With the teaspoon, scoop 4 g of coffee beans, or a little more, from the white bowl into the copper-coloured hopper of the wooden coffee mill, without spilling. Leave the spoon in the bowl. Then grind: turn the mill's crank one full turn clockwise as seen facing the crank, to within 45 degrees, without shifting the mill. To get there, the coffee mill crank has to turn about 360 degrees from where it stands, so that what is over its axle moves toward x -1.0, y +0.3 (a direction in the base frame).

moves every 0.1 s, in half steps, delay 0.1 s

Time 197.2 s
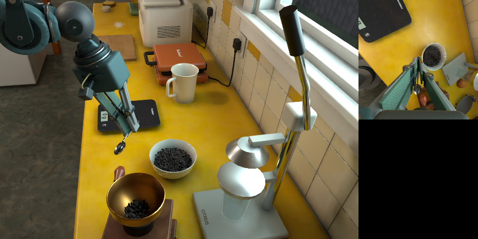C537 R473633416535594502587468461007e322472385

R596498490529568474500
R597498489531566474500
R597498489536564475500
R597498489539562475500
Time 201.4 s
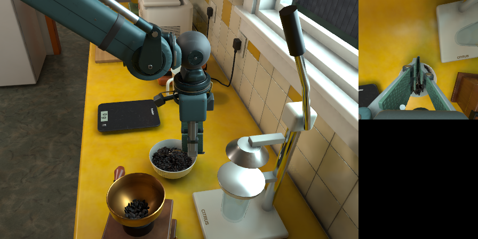C537 R515650411504600500499500400007e377493391

R500498500501500506500
hold
R500500500500500500500
hold
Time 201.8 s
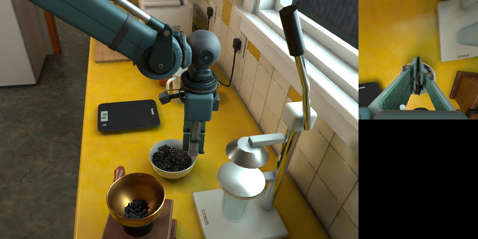C537 R515650411500600501499501400007e380495391

hold
hold
hold
R500494497
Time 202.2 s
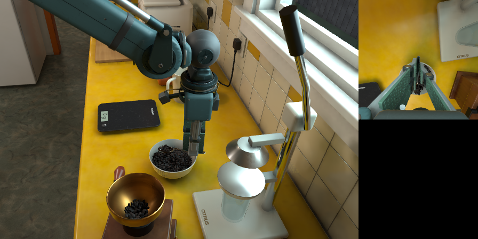C537 R515650411500600500499500400007e380495391

R499486494500500503500
R499472489
R498456480499500504500
R494434469
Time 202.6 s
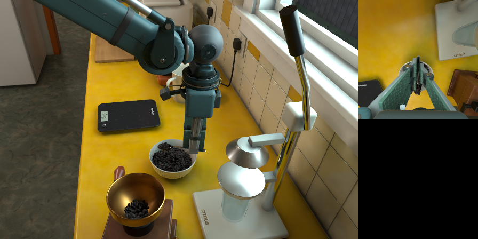C537 R515645409498600500499500400007e379494390

R493420461500500503500
R491410451
R489408444
R486420432498500499500
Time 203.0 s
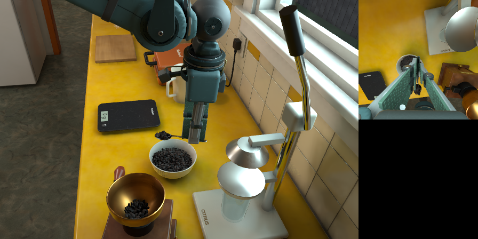C537 R513627400496600501499501400007e371489386

R486436422498500496500
R482458408498500496500
R478472397498500493500
R479486390498500493500
